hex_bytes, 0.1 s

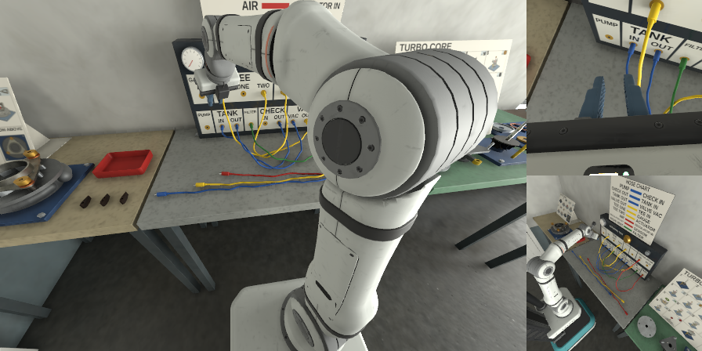R -156 216 579, -33 77 55, 86 0 51, 23. Base. Camera 1278, 0 69 72, 100 0 0

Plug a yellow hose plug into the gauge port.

76A78A7D788581675BCB3800800800
